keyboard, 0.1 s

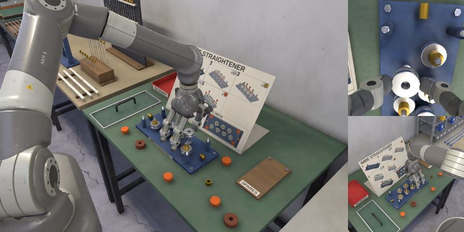R 31 643 771, 0 100 0, -78 0 -63, 33, tips 0 -30 175, 30 94 176, 0 27 178, -30 95 176. Base. Camera 725, -2 60 80, 100 4 0

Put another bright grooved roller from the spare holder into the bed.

> f7 x15
